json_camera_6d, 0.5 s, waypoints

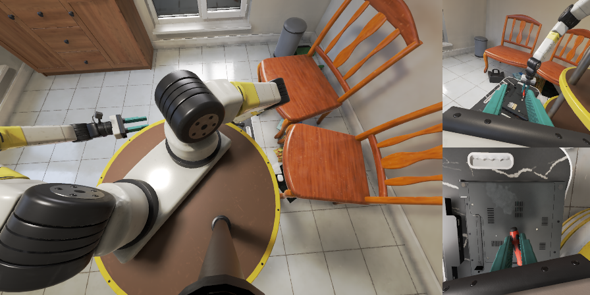R 68 -82 1149, 2 36 93, 33 88 -34, 16. L -394 -130 767, 85 -25 47, 43 84 -32, 40. Camera 1375, 0 -36 -93
{"right": {"position": [0.068, -0.082, 1.149], "rotation": [0.942, -0.319, 0.103, 0.335, 0.879, -0.341], "gripper": 0.016}, "left": {"position": [-0.394, -0.130, 0.767], "rotation": [0.310, -0.475, -0.824, 0.430, 0.843, -0.324], "gripper": 0.040}}

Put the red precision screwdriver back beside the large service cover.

{"right": {"position": [0.079, -0.078, 1.171], "rotation": [0.976, -0.213, 0.039, 0.213, 0.913, -0.349], "gripper": 0.007}, "left": {"position": [-0.395, -0.129, 0.767], "rotation": [0.313, -0.475, -0.823, 0.429, 0.843, -0.324], "gripper": 0.040}}
